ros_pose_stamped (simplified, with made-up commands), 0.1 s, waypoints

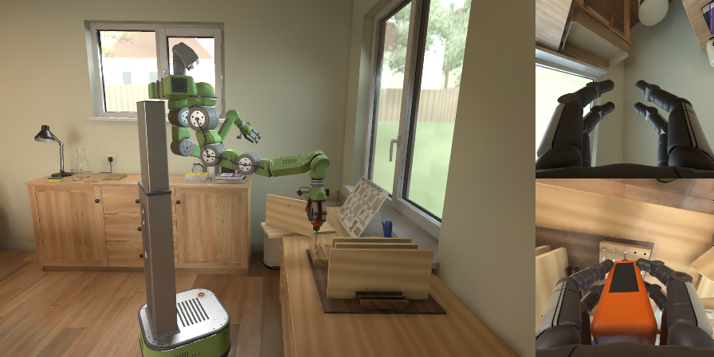R 448 -580 920, 0 -1 -100, 34 94 -1, 30, tips 18 -22 145, 18 23 146, -18 26 146, -18 -24 145. L 629 342 1188, 75 16 -64, -20 98 0, 30, tips 19 23 147, 18 -23 146, -18 -23 146, -18 23 146. Base. Camera -367 -1579 1362, 49 85 -20, 87 -49 1
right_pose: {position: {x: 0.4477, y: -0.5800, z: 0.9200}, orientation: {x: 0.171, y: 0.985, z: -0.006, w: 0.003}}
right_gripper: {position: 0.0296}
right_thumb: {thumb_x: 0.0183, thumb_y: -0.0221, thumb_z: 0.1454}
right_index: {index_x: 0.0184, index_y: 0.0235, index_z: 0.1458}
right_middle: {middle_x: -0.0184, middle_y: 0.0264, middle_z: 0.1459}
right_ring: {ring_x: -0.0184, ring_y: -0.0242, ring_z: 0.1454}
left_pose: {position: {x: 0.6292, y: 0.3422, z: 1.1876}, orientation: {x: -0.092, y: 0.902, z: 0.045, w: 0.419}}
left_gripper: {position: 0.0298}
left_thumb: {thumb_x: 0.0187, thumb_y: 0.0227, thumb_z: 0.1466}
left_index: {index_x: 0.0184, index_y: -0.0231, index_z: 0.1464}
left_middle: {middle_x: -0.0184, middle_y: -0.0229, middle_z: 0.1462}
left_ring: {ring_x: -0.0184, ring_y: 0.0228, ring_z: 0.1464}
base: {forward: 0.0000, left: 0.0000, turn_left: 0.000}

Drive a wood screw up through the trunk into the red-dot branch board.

right_pose: {position: {x: 0.4472, y: -0.5794, z: 0.9462}, orientation: {x: 0.170, y: 0.985, z: -0.005, w: 0.000}}
right_gripper: {position: 0.0154}
right_thumb: {thumb_x: 0.0176, thumb_y: 0.0111, thumb_z: 0.1283}
right_index: {index_x: 0.0194, index_y: -0.0255, index_z: 0.1148}
right_middle: {middle_x: -0.0174, middle_y: -0.0255, middle_z: 0.1110}
right_ring: {ring_x: -0.0174, ring_y: 0.0268, ring_z: 0.1099}
left_pose: {position: {x: 0.6285, y: 0.3432, z: 1.1878}, orientation: {x: -0.092, y: 0.902, z: 0.044, w: 0.419}}
left_gripper: {position: 0.0308}
left_thumb: {thumb_x: 0.0187, thumb_y: 0.0224, thumb_z: 0.1455}
left_index: {index_x: 0.0184, index_y: -0.0235, index_z: 0.1471}
left_middle: {middle_x: -0.0184, middle_y: -0.0228, middle_z: 0.1463}
left_ring: {ring_x: -0.0184, ring_y: 0.0228, ring_z: 0.1461}
base: {forward: -0.0002, left: 0.0006, turn_left: 0.000}
